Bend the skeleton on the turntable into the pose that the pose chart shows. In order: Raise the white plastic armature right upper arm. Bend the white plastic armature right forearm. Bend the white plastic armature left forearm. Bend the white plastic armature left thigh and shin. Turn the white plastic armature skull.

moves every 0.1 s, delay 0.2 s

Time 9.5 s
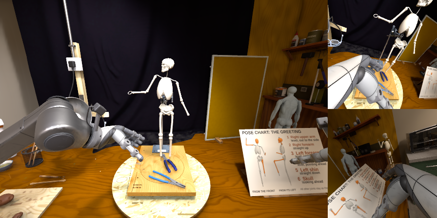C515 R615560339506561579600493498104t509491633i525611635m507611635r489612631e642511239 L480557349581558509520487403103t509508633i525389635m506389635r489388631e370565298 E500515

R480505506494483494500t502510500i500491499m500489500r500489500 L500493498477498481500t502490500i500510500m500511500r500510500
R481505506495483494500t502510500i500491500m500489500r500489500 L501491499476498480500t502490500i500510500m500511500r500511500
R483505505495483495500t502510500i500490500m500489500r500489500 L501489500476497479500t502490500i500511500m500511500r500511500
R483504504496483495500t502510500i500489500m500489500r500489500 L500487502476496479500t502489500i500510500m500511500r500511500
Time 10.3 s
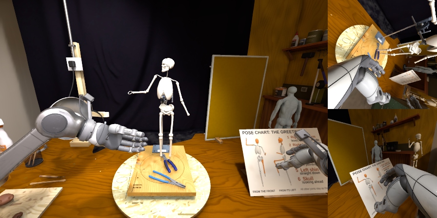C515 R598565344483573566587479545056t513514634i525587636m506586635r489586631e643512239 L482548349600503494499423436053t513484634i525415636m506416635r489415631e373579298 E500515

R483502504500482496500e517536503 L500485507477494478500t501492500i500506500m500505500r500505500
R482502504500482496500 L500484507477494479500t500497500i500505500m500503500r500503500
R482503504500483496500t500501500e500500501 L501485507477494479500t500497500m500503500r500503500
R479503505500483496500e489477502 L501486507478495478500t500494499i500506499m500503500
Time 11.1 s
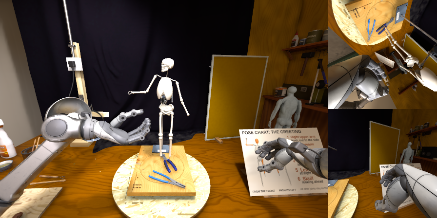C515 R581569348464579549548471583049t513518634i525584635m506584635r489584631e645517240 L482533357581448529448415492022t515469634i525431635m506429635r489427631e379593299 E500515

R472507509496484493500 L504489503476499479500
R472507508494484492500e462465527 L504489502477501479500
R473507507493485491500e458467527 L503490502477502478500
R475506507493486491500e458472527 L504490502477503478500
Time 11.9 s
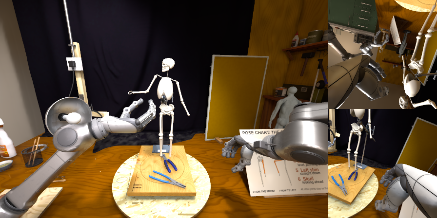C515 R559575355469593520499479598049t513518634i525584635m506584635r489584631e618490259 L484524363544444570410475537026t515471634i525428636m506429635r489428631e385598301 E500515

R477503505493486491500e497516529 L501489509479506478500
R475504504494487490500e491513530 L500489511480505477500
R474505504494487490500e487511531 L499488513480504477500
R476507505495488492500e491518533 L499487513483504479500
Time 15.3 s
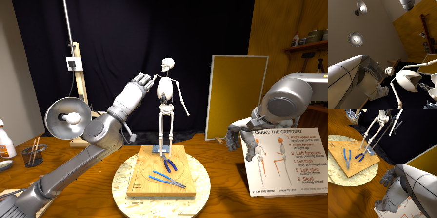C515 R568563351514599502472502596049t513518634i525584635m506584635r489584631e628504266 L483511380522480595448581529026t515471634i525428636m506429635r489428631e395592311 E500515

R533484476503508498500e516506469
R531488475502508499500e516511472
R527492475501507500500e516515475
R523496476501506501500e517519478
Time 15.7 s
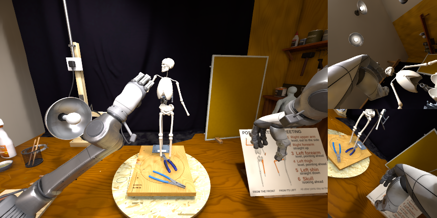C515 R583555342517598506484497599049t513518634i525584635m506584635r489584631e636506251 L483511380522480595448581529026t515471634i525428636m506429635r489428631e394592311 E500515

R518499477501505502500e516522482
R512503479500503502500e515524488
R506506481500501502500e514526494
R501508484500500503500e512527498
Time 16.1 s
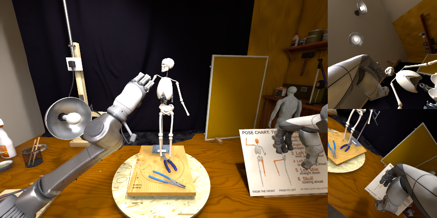C515 R592555332514599507492494600049t513518634i525584635m506584635r489584631e644516241 L483511380522480595448581529026t515471634i525428636m506429635r489428631e394592311 E500515

R495509486499499503500e510526505
R491511488499498502500e509526510
R483509490500495502500e507528519
R481510492499494501500e504523522
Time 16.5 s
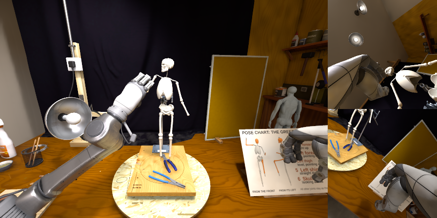C515 R593558326510599507492494600049t513518634i525584635m506584635r489584631e651529239 L483511380522480596448581529026t515471634i525428636m506429635r489428631e394592311 E500515

R480508494499494500500e502519524
R478506495500494499500e501518527
R476505495500493499500e497514530
R475504495500493498500e496512532
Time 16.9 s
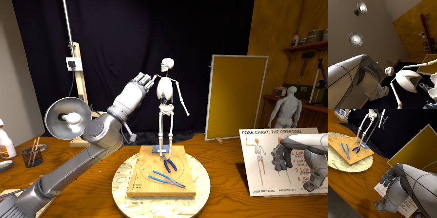C515 R584563324508599507484494599049t513518634i525584635m506584635r489584631e653541248 L483511380522480596448581529026t515471634i525428636m506429635r489428631e394592311 E500515

R476503496501493497500e495511532
R477502496501493497500
R479500496501493497500
R481499496501493497500
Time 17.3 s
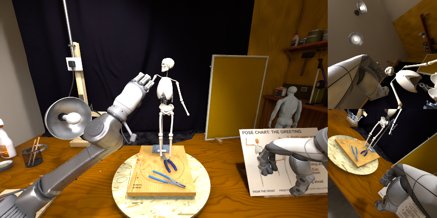C515 R574565322511599509473494596049t513518634i525584635m506584635r489584631e651545261 L483511380522480596448581529026t515471634i525428636m506429635r489428631e394592311 E500515

R483499496501494497500
R485500496501495497500
R488499496501496497500
R490499497501497498500e494497512
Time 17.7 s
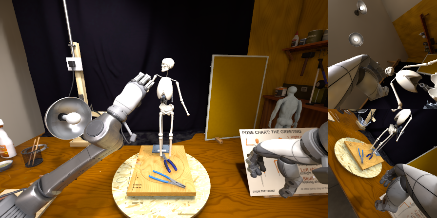C515 R567565321515598512464494593049t513518634i525584635m506584635r489584631e648547272 L483510380522480596448581529026t515471634i525428636m506429635r489428631e394591311 E500515

R493499497501498498500
R496499498
hold
R499499499
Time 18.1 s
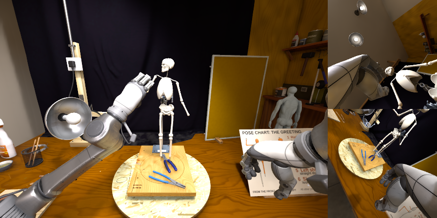C515 R564565320518597514460494592049t513518634i525584635m506584635r489584631e645546277 L483511380522480596448581529026t515471634i525428636m506429635r489428631e394592311 E500515

R499499499
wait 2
R496501503500499500500 L499498498499499497500
R492505509498499501500 L498497498498499493500e508504503
R489508515497499501500 L498496499496499487500
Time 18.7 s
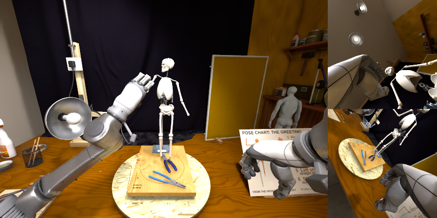C515 R563565320518597514460494592049t513518634i525584635m506584635r489584631e645546278 L483511380522480596448581529026t515471634i525428636m506429635r489428631e394592311 E500515

R486509518497498501500 L497495500494498482500
R483512523496498502500 L497494500492497480500
R479515528494498502500 L498493499490496479500e533509511
R475517532494497503500 L498493500489496478500e536506512
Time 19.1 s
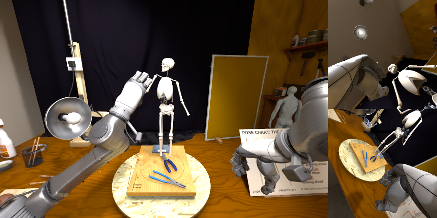C515 R559568326516598510458498591049t513518634i525584635m506584635r489584631e641549286 L482509380517482597463590523026t515471634i525428636m506429635r489428631e401595313 E500515

R473519535494497503500 L498493500488497478500e540503512
R473520537494497503500 L498492502487498478500e541499512
R473520537494497503500 L499493505486498479500
R473521536494497503500 L503494509486498482500
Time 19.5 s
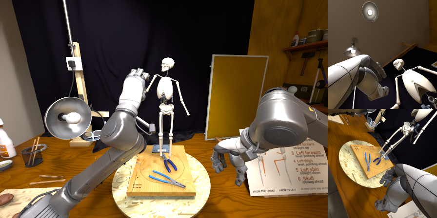C515 R548576339512599500455505589049t513518634i525584635m506584635r489584631e632557299 L481507381509495599494600506026t515471634i525428636m506429635r489428631e415598318 E500515

R474523535495496502500 L506495512486499485500
R478528533496496502500 L507497511489500488500
R483533528496497502500 L506497508492500491500
R489533521 L504498504495500495500
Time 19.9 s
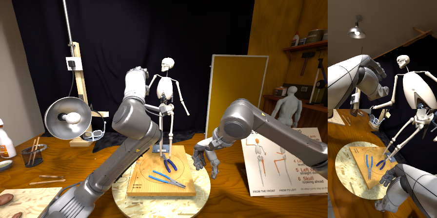C515 R537586355510599490450513586049t513518634i525584635m506584635r489584631e620564311 L482506385508513599521597485026t515471634i525428636m506429635r489428631e432595322 E500515

R493530514
R495523508
R497518506
R498514505
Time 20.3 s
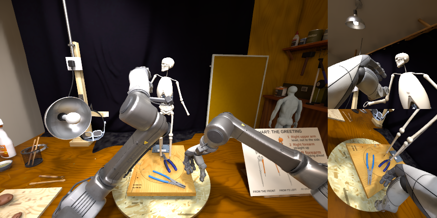C515 R531600365508599486448516584049t513518634i525584635m506584635r489584631e614572314 L484506388510521597529593477026t515471634i525428636m506429635r489428631e439593324 E500515

R498512504
R498507502
R499502500
hold
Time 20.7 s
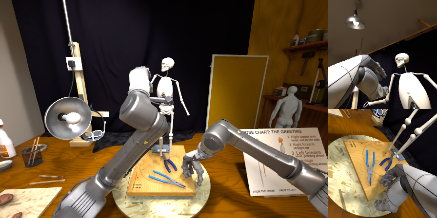C515 R530607367508599487448516584049t513518634i525584635m506584635r489584631e613576314 L484506388510520597529593478026t515471634i525428636m506429635r489428631e439592324 E500515

hold
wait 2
L498499499
hold
L498499499
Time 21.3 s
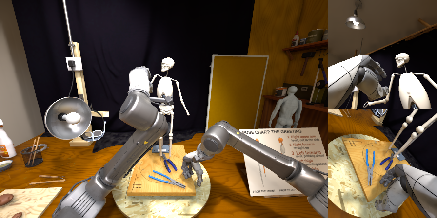C515 R530608368508599487448515584049t513518634i525584635m506584635r489584631e613576314 L484506388510520597529593478026t515471634i525428636m506429635r489428631e439593324 E500515

hold
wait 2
R500505498
R502512497500501500500
R503513497
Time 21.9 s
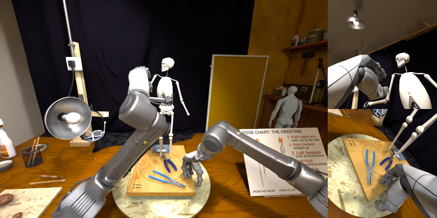C515 R530608368508599487448515584049t513518634i525584635m506584635r489584631e613576314 L483506388510520597529593478026t515471634i525428636m506429635r489428631e439593324 E500515

R502508497
R503510497
R504513497
R505515496
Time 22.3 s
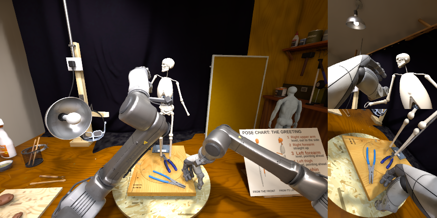C515 R531611368507599488448514584050t513518634i525585635m506583635r489584631e615578313 L483506388510520597529593478026t515471634i525428636m506429635r489428631e439593324 E500515

R505516496i500498501
R505518496
R506519496m500500501
R507519495
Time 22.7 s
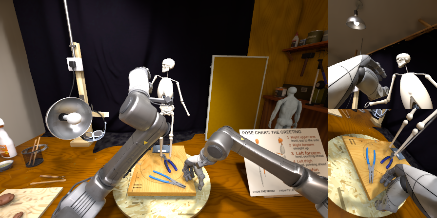C515 R532611368505599490448511585050t513518634i525586635m507584635r489584631e616579312 L483506388510520597529593478026t515471634i525428636m506429635r489428631e439593325 E500515

R508520495i499496501 L501500501
R508520495i499495501
R508520495i498493501
R508520496
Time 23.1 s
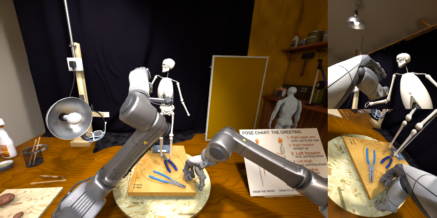C515 R533611368504600492447509585052t513518634i526588635m507585635r489584631e618580311 L484506389510520597529593478026t515471634i525428636m506429635r489428631e439593325 E500515

Ri498490501m499498501
Ri497488500
Ri497486500
Ri497485500m500498500
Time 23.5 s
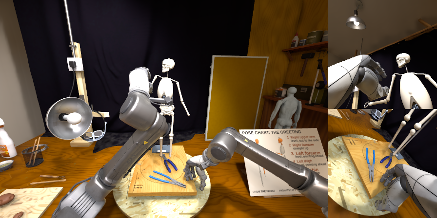C515 R533611368503600492447508585053t513518634i526590636m506585636r489584631e619580310 L484506389510520597529593478026t515471634i525428636m506429635r489428631e439593325 E500515

R506521496i497484500 L502501506500499500500
Ri497483499 L504503514
Ri497482499 L505504522500499501500e499497501
Ri497480499m500501500 L504505527500498501500e498496501
Ri497479498 L504505527
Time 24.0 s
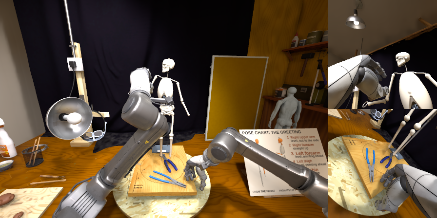C515 R533611368503600492447508585052t513518634i526590636m506583636r489584631e619580310 L484507391509520598529593478026t515471634i525428636m506429635r489428631e440593325 E500515

Ri497478498 L504505526
R506521495i497477498 L503505523
Ri497477497 L502504518
Ri497476497 L502503514
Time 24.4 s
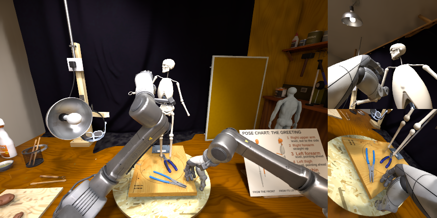C515 R533612368503600492447508585052t513518634i525589636m506583635r489584631e619580310 L485509403507520598529593479026t515471634i525428636m506429635r489428631e440592325 E500515

Ri497475497m501501500 L502502512
Ri498479497 L502501508
R505519496i500492499
R506519495i500502501m499499504
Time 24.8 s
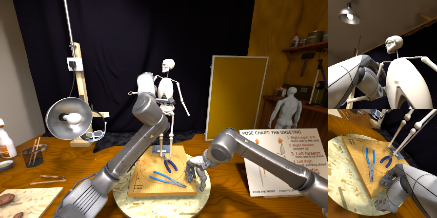C515 R534612367504600492447509585044t513518634i523572634m507585633r489584631e619580309 L486511409507520598529593479026t515471634i525428636m506429635r489428631e441591325 E500515

R506519495i501507502m498500506 L501500500
R507520495i501511502
Ri501514503m498500507
Ri502517503m498498506
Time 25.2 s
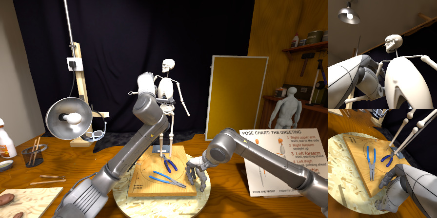C515 R534613367506599492447510584040t513518634i523565633m508584631r489584631e619580310 L486511410507520598529593479026t515471634i525428636m506429635r489428631e441591325 E500515

Ri502519503m498499507 L503502503
R505522497i502521503m499501507
Ri502523503m499502507 L503501502
R505523496i502524502m499504507
